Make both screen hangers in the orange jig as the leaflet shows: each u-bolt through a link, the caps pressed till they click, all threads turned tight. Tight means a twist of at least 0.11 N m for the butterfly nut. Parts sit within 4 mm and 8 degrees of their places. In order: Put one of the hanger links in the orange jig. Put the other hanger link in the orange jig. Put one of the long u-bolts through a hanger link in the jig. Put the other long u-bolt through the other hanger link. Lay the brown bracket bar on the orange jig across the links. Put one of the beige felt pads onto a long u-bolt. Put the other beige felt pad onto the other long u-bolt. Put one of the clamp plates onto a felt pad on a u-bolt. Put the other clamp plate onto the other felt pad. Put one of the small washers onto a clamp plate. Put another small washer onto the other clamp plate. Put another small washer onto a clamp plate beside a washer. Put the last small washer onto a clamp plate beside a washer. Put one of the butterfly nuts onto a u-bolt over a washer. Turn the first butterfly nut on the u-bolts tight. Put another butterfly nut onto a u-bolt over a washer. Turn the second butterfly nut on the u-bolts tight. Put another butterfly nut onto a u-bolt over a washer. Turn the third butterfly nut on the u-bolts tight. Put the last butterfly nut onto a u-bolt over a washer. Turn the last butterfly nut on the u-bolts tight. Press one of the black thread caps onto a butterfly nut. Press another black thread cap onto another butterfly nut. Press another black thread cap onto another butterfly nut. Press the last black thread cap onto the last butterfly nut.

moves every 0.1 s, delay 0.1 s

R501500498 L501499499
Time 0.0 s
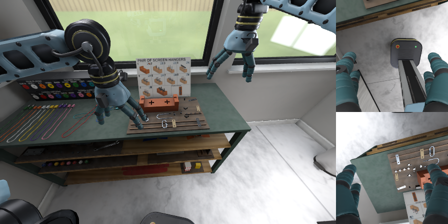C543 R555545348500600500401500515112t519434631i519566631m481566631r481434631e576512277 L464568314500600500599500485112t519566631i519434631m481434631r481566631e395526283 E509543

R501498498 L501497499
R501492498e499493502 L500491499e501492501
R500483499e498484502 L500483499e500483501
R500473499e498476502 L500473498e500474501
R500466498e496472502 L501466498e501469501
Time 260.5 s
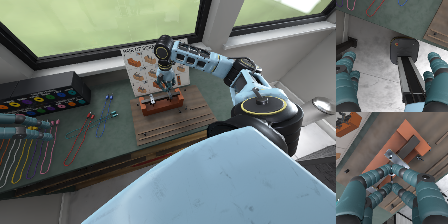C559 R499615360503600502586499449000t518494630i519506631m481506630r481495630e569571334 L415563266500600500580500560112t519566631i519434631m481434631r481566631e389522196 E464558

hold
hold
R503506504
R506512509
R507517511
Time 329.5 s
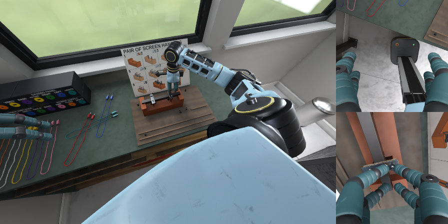C559 R507624368500600500491500600007t518487631i519510631m481510631r481490631e572580329 L415563266500600500580500560112t519566631i519434631m481434631r481566631e389521196 E464558

hold
R501500498500508500500
R501500497500515500500
R501500496500515500500
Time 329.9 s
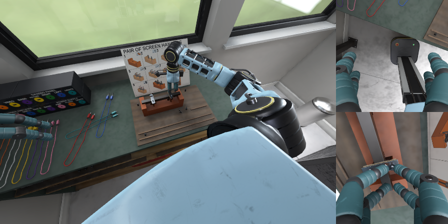C559 R507624368500600500492500600007t518487631i519510631m481510631r481490631e572580328 L415563266500600500580500560112t519566631i519434631m481434631r481566631e389521196 E464558

hold
Rt501501500i500501500m500502500r500498500
hold
hold
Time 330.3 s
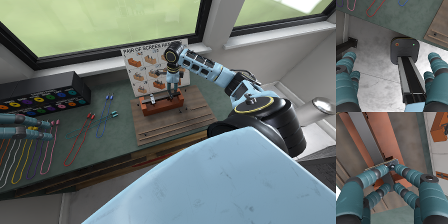C559 R507624367500600500505500600009t517487631i519511631m481510631r481490631e572580328 L415563266500600500580500559112t519566631i519434631m481434631r481566631e389521196 E464558

R501501500
hold
hold
hold
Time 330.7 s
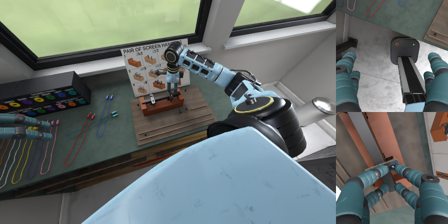C559 R507624367500600500505500600009t517487631i519512631m481512631r481488631e572580328 L415563266500600500580500560112t519566631i519434631m481434631r481566631e389521196 E464558

R501500500501500500500
R501500501501494500500
R501501502500488500500
R501500503500481500500
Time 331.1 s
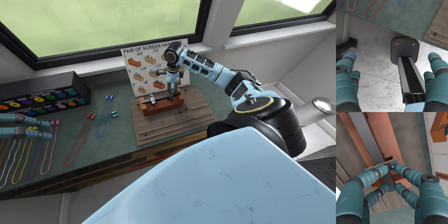C559 R507624367500600500500500600009t517487631i519512631m481512631r481488631e572580328 L415563266500600500580500560112t519566631i519434631m481434631r481566631e389521196 E464558

R500499503500476500500t501502500i500498500m500499500r500502500
R500494504500474500500
R500488503500475500500
R500480503500478500500
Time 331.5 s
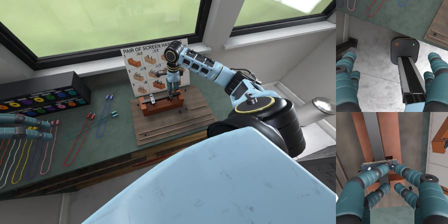C559 R507623368500600500474500597006t518488631i519510631m481511631r481490631e572579329 L415563266500600500580500560112t519566631i519434631m481434631r481566631e389521196 E464558

R500475500500483500500
R505475492501497500500t500499500i500501500r500499500
R511480482500515500500t500498500i500503500m500502500r500497500
R518487470500535500500t500497500i500504500m500503500r500496500
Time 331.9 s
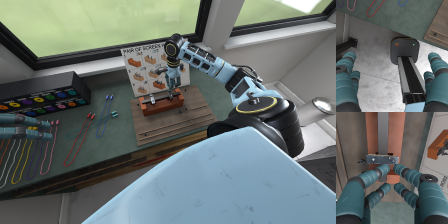C559 R507617368499600500464499593006t518489631i519510631m481511631r481490631e572577330 L415563266500600500580500559112t519566631i519434631m481434631r481566631e389521196 E464558

R524494461500550500500
R527500455499560500500
R528507453499563500500
R527522456499561500500
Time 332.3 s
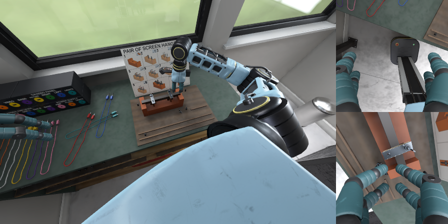C559 R514615357499600501514499599012t518486631i519514631m481514631r481486631e581574326 L415563266500600500580500560112t519566631i519434631m481434631r481566631e389521196 E464558

R524539460499555500500
R521552465499547500500e525477485
R518556469499540500500
R514550475499532500500
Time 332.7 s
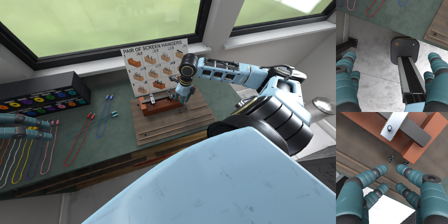C559 R522629344500600501570499572012t518486631i519514631m481514631r481486631e594566319 L415563266500600500580500560112t519566631i519434631m481434631r481566631e388521196 E464558

R510539481500524500500
R507524488500515500500
hold
hold
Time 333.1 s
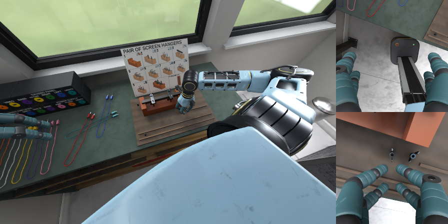C559 R525639340500600500583500555012t518486631i519514631m481514631r481486631e595565317 L415563266500600500580500559112t519566631i519434631m481434631r481566631e388521196 E464558

hold
R500500499
hold
R500501499
R500509499
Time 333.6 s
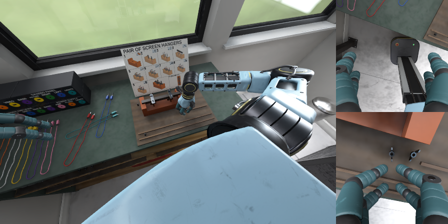C559 R525639339500600500584500555012t518486631i519514631m481514631r481486631e596565317 L415563266500600500580500560112t519566631i519434631m481434631r481566631e388521196 E464558

R500517498
R500525498500501500500
R500527498
R500524498
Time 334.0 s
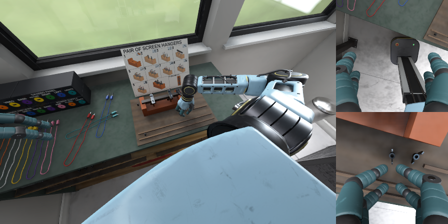C559 R525646339500600500584500554012t518486631i519514631m481514631r481486631e595570316 L415563266500600500580500560112t519566631i519434631m481434631r481566631e388521196 E464558

R500518498
hold
R501505499
hold
